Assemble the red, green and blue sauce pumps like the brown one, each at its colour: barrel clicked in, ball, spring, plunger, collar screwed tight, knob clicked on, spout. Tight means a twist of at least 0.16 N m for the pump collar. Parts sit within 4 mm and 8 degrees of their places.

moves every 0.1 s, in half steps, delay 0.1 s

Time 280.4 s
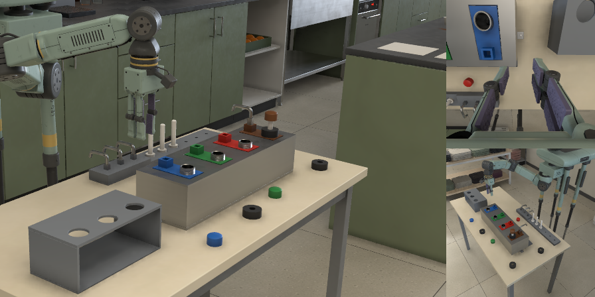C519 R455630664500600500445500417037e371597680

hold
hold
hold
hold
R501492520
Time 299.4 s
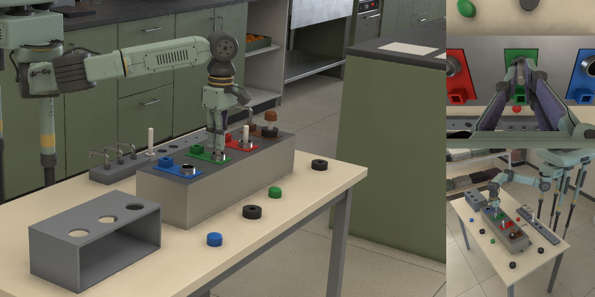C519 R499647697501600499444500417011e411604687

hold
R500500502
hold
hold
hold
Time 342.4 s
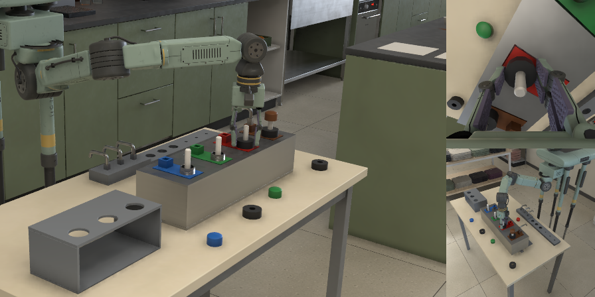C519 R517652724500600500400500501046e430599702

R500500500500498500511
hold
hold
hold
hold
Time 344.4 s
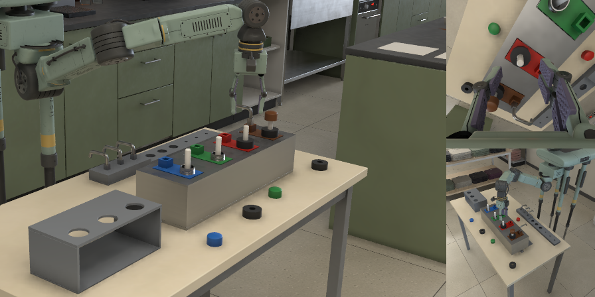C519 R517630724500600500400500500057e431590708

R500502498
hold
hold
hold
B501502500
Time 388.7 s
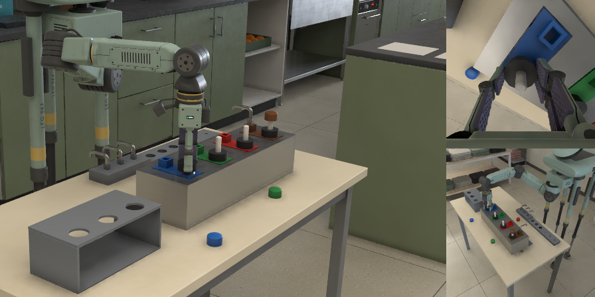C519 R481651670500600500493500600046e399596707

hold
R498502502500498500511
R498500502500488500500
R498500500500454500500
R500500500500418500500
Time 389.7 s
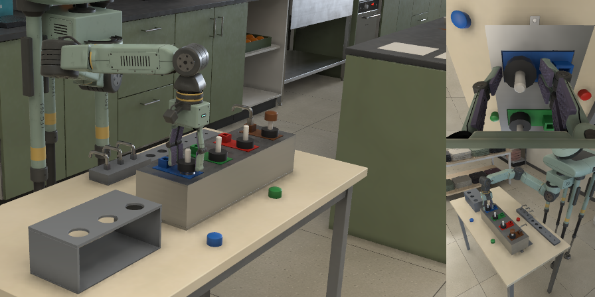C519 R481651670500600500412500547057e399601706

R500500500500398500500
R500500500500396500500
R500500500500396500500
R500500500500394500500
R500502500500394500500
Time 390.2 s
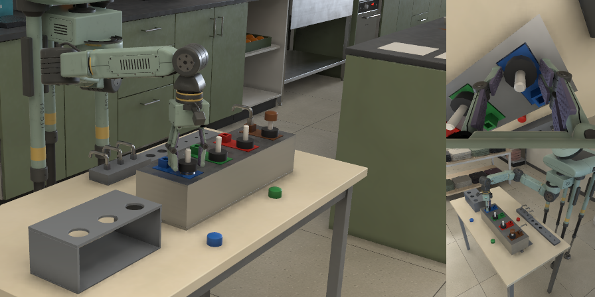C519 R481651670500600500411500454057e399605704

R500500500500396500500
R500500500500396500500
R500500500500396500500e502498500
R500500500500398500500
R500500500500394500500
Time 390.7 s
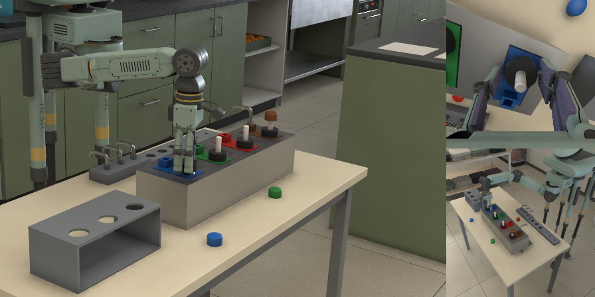C519 R481651670500600500488500401057e399608704

R500500500500396500500
R500500500500396500500
R500500502500396500500e500490502
R502500500500394500500e498478506
R500500500498398500500
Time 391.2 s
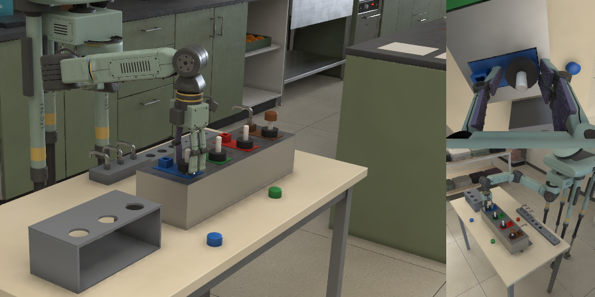C519 R481651670500600500575500434057e399608703

R500500500500396500500
R500500500500396500500
R500500500500396500500e500498500
R500500500500396500500e498486504
R500500500500396500500
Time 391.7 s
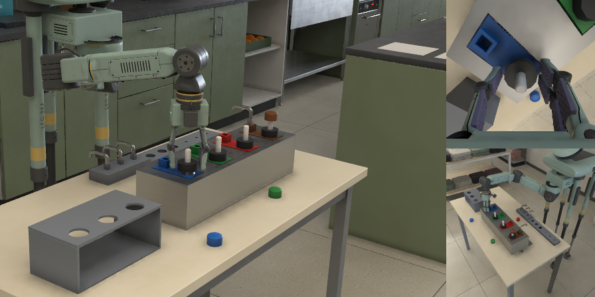C519 R481651670500600500597500525057e399608703

R500500500500402500500
R500500500500438500500
R500500500500480500500
hold
hold
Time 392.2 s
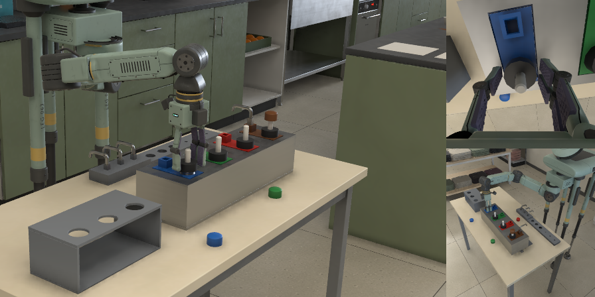C519 R481651670500600500568500573057e399608703

R500500500500502500481
R500500500500512500500
R500500500500546500500
R500500500500584500500
R500500500500602500500
R500500500500606500500
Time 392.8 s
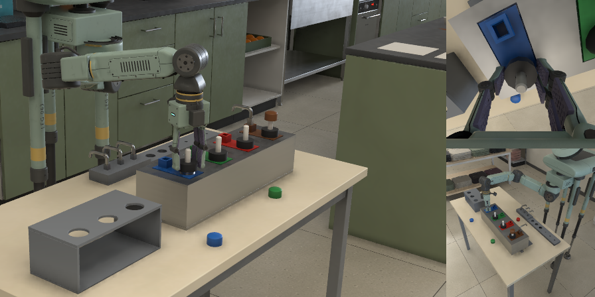C519 R481651670500600500588500547047e399607704

R500500500500606500500
R500500500500606500500
R500500500500606500500
R498500500500604500500
R498500500500606500500
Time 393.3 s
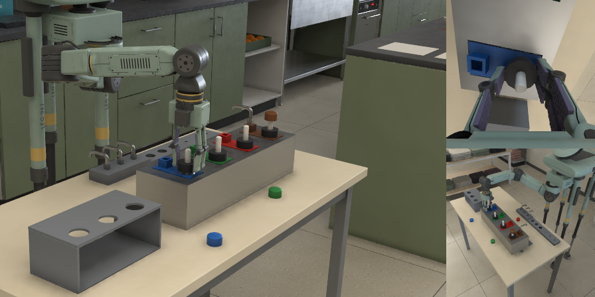C519 R481651670500600500588500453046e399603705

R498500500500606500500
R498500500500604500500
R498500500500604500500
R498500502500606500500
R498500502500604500500e498488504
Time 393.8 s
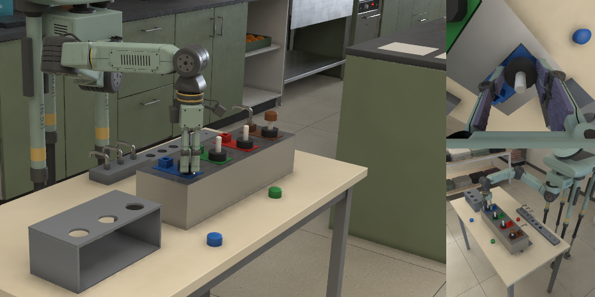C519 R481651670500600500511500401046e399598706

R498500502500604500500e498500500
R498500502500606500500
R498500502500604500500e498500500
R498500502500606500500e498506498
R498500502500606500500
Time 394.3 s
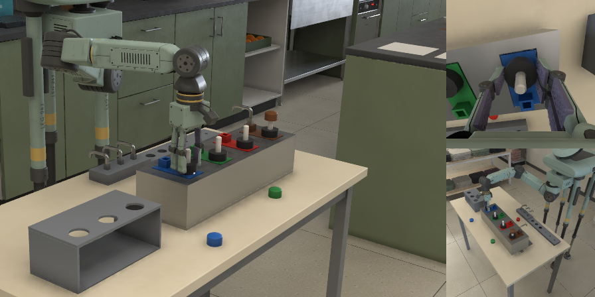C519 R481651670500600500424500435046e399597707

R498500502500602500500e498490504
R498502502500604500500e496504498
R498502504500606500500
R498500504500606500500e498496502
R498500504500604500500e498512496
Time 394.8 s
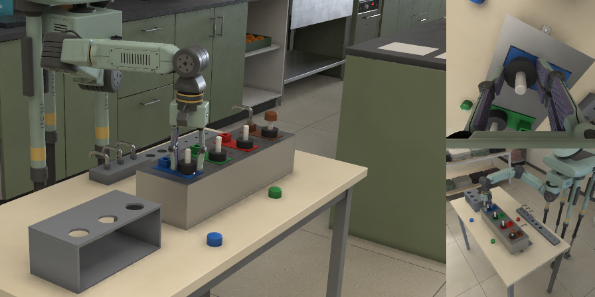C519 R481651670500600500404500527046e399596707

R498500504500604500500
R498500504500604500500
R500500504500606500500
R500500502500598500500
R500500502500560500500
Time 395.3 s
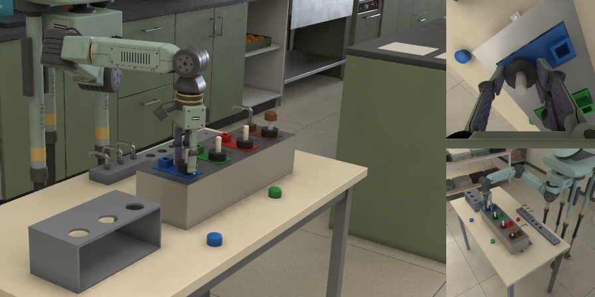C519 R481651670500600500469500595046e399594708

hold
hold
hold
R500500502500498500511
R500500502500488500500
R500500502500452500500
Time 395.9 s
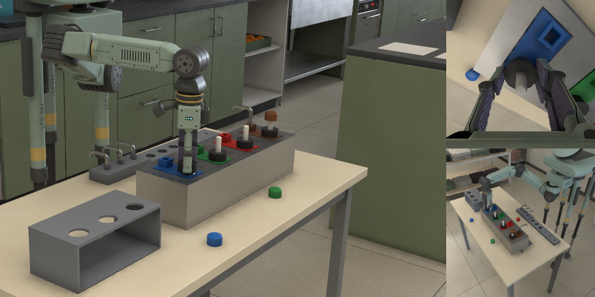C519 R481651670500600500495500600046e399593709

R500500502500416500500
R500500502500398500500
R500500502500392500500
R500500500500392500500
R500500500500396500500
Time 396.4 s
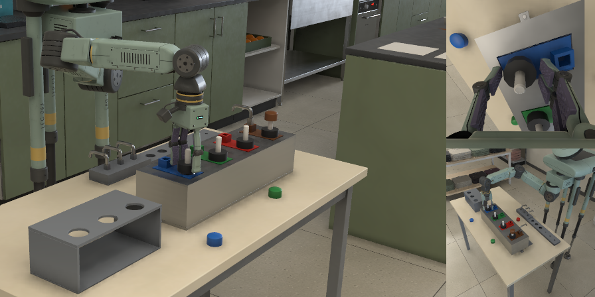C519 R481651670500600500430500572057e399597707

R500500500500398500500
R500502500500398500500
R500500500500396500500
R500500500500396500500
R500500500500396500500
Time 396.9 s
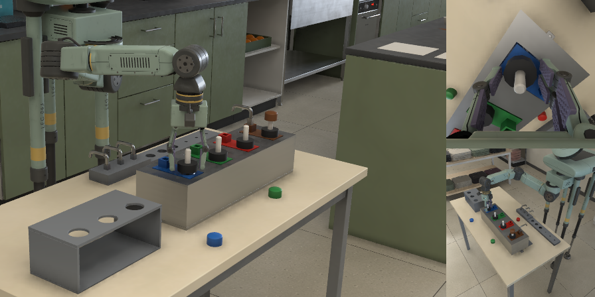C519 R481651670500600500401500483057e398602705

R500500500500396500500
R500500500500396500500
R500500500500396500500
R500502500500398500500
R500500500500396500500
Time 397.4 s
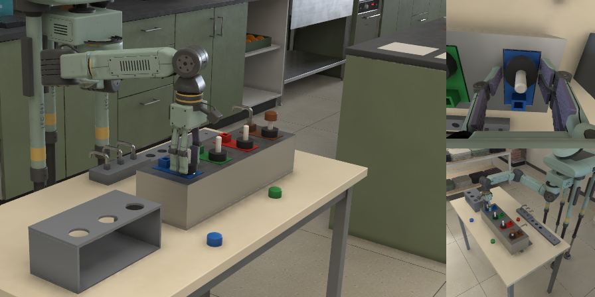C519 R481651670500600500458500409057e399606704

R500500500500396500500
R500500500500396500500e502496500
R500500500500398500500
R500498500500396500500
R500502500500396500500
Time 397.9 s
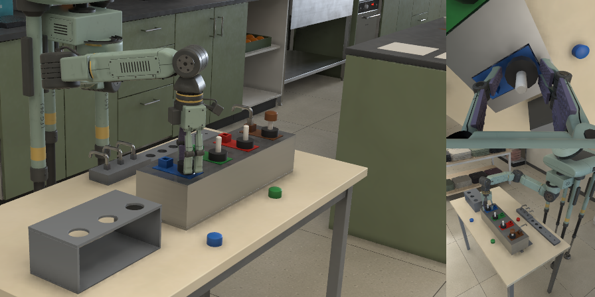C519 R481651670500600500551500414057e399608704

R500500500500394500500
R500500500500394500500e502490502
R502500500498396500500e496478506
R500500500498398500500
R500500500500396500500
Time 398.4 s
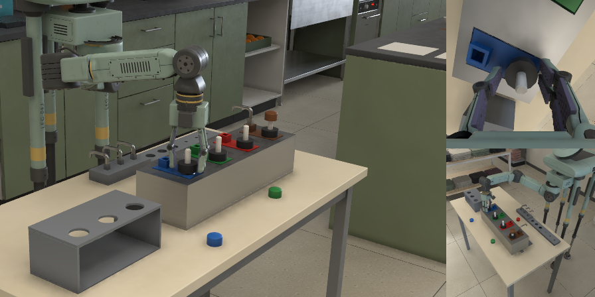C519 R481651670500600500600500494057e399607704

R500500500502396500500
R500500500500404500500
R500500500500440500500
R500500500500478500500
hold
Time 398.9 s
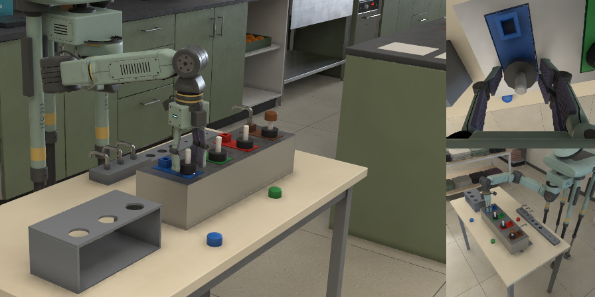C519 R481651670500600500571500571057e399610703

hold
R500500500500504500481
R500500500500512500500
R500500500500546500500
R500500500500582500500
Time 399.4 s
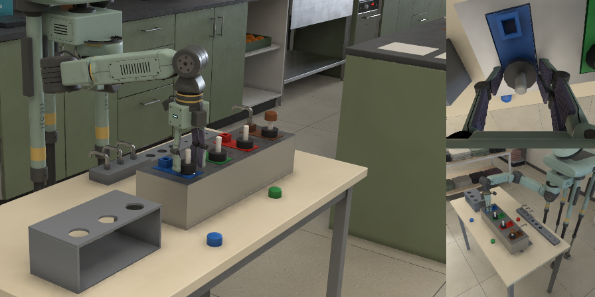C519 R481651670500600500573500569051e399610703

R500500500500602500500
R500500500500602500500
R500500500500604500500
R500500500500604500500
R498500500500606500490
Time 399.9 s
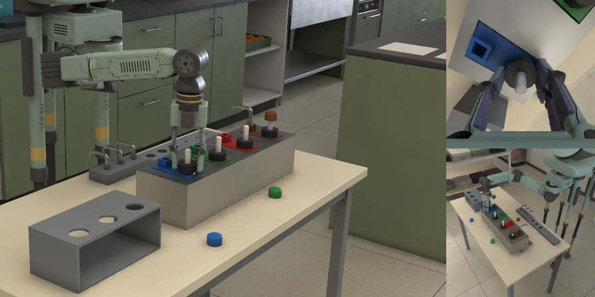C519 R481651670500600500599500489046e399607704

R498500500500602500500
R498500500500604500500
R498500500500606500500
R498500500500604500500
R498500500500602500500
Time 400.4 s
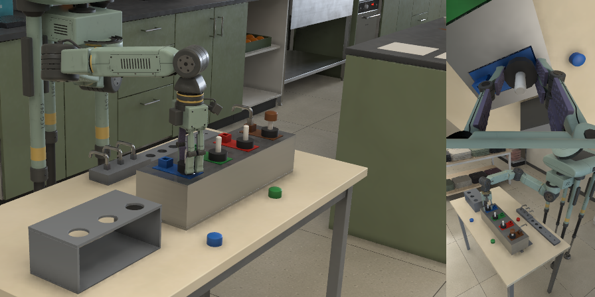C519 R481652670500600500546500411046e399602705

R498500502500602500500
R496500502500604500500
R496500502500604500500
R496500502500602500500
R498500502500602500500e498502500
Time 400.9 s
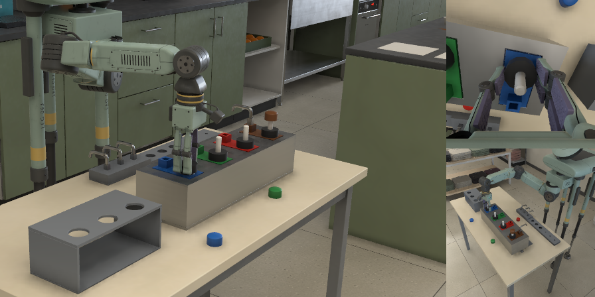C519 R481652670500600500453500412046e399597707

R498500504500604500500
R498500504500604500500
R498500504500604500500e496506498
R498500504500606500500
R498500504500606500500
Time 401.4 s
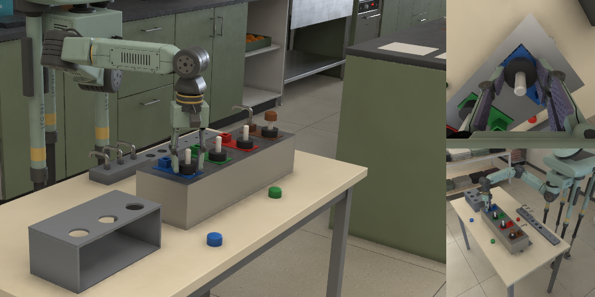C519 R481652670500600500401500488046e399597707

R498500504500604500500e498504498
R500500504500604500500
R500500504500602500500e498496502
R500500504500604500500e498502500
R500500504500604500500e498508498
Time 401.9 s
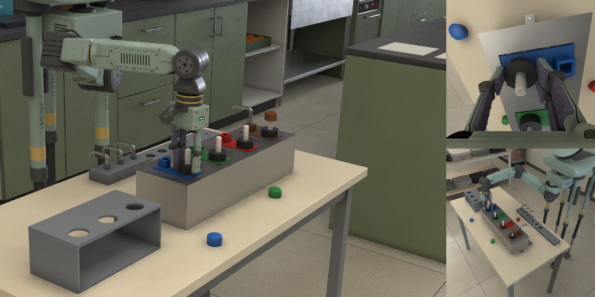C519 R481652670500600500434500575046e399596707

R500500502500598500500
R500500502500562500500
R500500502500522500500
hold
R500500502500500500500
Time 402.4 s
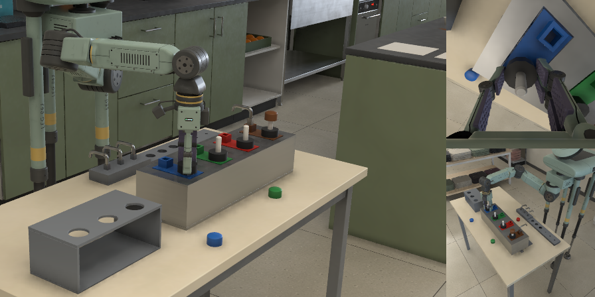C519 R481652670500600500495500600046e399596707

R500500502500500500511
R500500502500498500500
R500500502500488500500
R500500500500452500500
R500500500500416500500
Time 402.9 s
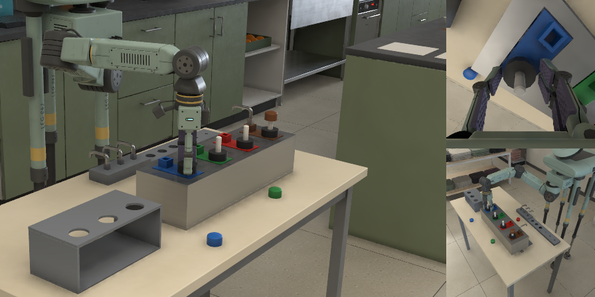C519 R481652670500600500487500599057e399596707

R500500500500400500500
R500500500500398500500
R500500500500396500500
R502500498500396500500
R500500500500396500500
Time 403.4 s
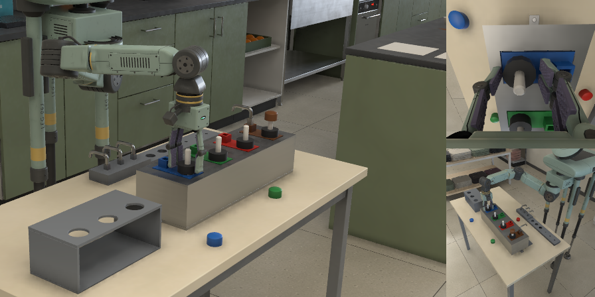C519 R481652670500600500412500548057e398601706

R500500500500398500500
R500500500500396500500
R500502500500398500500
R500500500500396500500
R500500500500396500500
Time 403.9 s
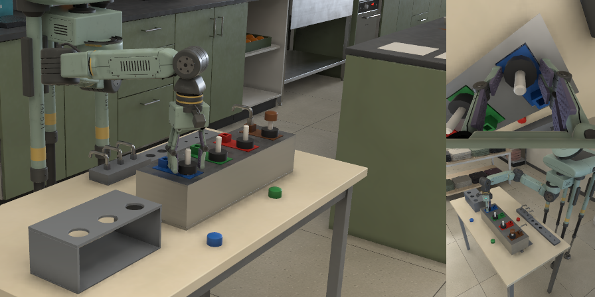C519 R481652670500600500410500455057e399605704

R500500500500394500500
R500500500500396500500
R500500500500396500500
R500500500500394500500e500498500
R500500500500396500500
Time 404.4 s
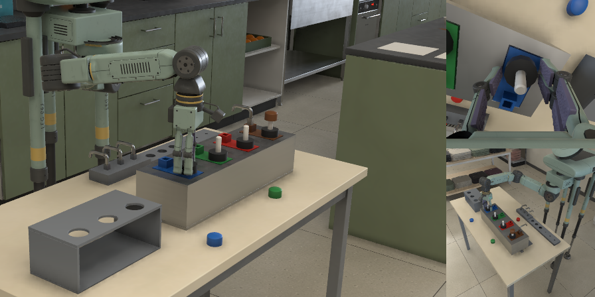C519 R481652670500600500487500401057e399609703

R500500500500396500500
R500502500500398500500
R500500500500398500500
R500498500500396500500e500490502
R500500500500396500500e500480504
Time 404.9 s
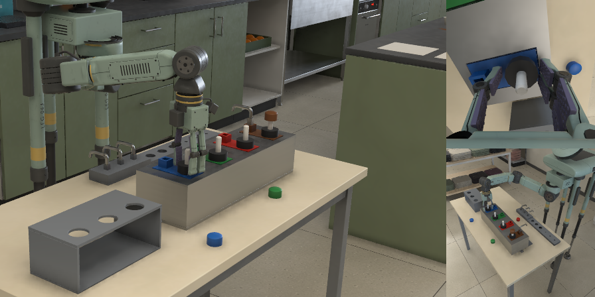C519 R481652670500600500575500434057e399610703

R500500500500398500500
R500500500500396500500
R500500500500396500500
R500500500500396500500e498504500
R500500500500396500500e498484504
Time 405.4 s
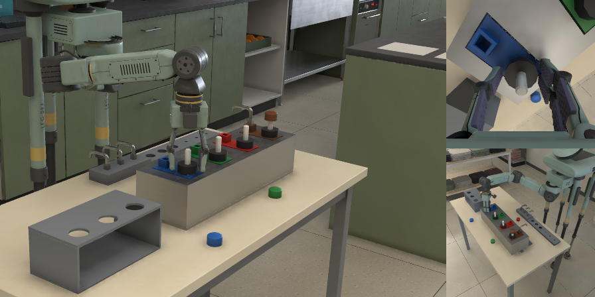C519 R481652670500600500597500524057e399609703

R500500500500402500500
R500500500500438500500
R500502500500476500500
hold
hold
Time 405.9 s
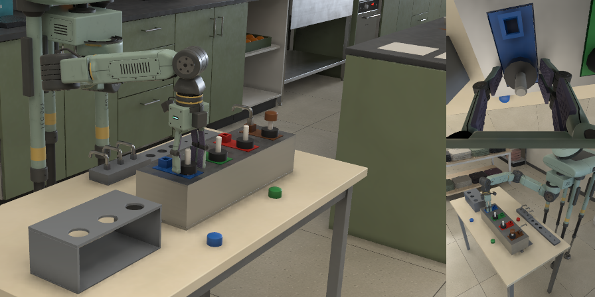C519 R481652670500600500568500573057e399608703

R500500500500504500481
R500500500500512500500
R500500500500546500500
R500500500500584500500
R500500500500602500500
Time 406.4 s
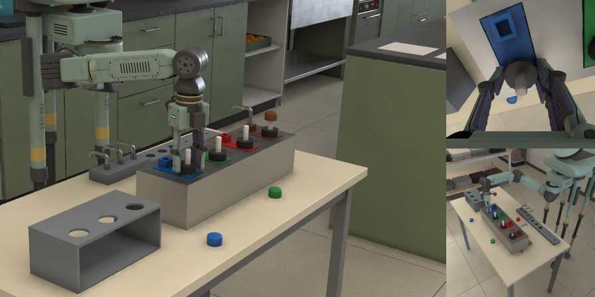C519 R481652670500600500584500554047e399608704

R500500500500606500500
R500500500500606500500
R500500500500606500500
R500500500500606500500
R498500500500604500500
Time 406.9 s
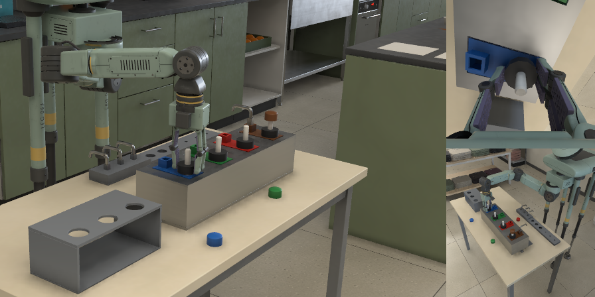C519 R481652670500600500592500460046e399604705

R498500500500604500500
R498500500500606500500e500474508
R498500500500608500500
R498500500500604500500
R496500500500606500500e498494502
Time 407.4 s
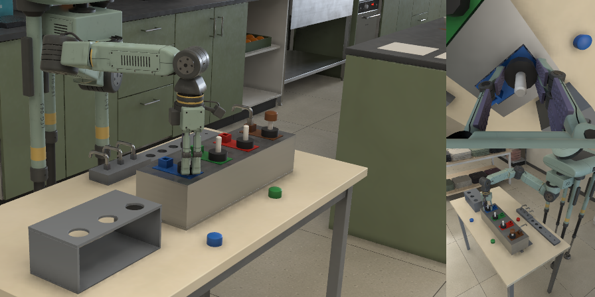C519 R481652670500600500518500402046e399598706

R496500502500606500500e496502500
R496500502500606500500
R496500502500608500500e502492502
R496500502500606500500e498506498
R496500502500604500500
